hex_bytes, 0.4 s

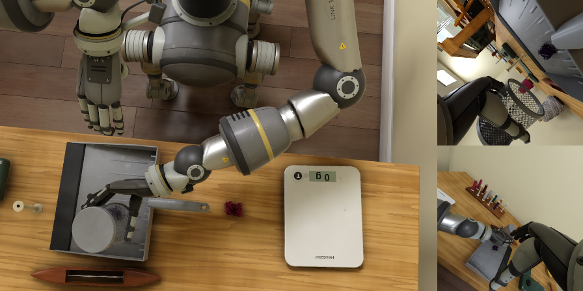R -149 692 206, 0 100 0, -10 0 -100, 81, tips 13 -10 103, 18 89 104, 3 90 105, -11 90 102, -24 88 86. L -204 879 14, -46 6 -89, 88 -12 -46, 79, tips 13 7 104, 18 -87 105, 4 -82 106, -10 -82 102, -23 -81 90. Camera 1022, 1 98 19, 100 -1 0

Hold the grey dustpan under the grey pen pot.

80080080080080080046A8028B28087FF74C8098017488008017518018067828386EA8AA7CD6F8A383CE356800800800800800800800800800800800800800800800
